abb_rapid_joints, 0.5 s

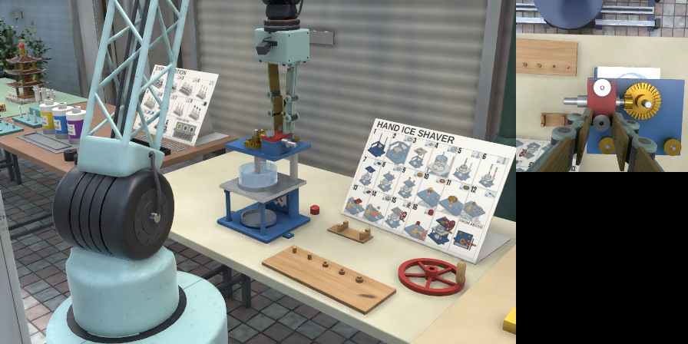R joints 72 22 109 0 48 24, 234 -640 310, 0 -1 -100, 99 -12 0, 32. Torso joints 31. Base. Camera -679 415 686, 65 -68 -35, -73 -68 -3
MoveAbsJ [72.4,22.1,109.2,0.2,48.3,24.5], vmax, fine, tool0;
g_MoveTo 32.0;
Set_torso [30.9];
Set_base [0.0,0.0,0.0];

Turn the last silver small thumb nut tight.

MoveAbsJ [72.4,22.0,109.2,0.1,48.4,-22.6], vmax, fine, tool0;
Set_base [-0.2,0.0,0.0];
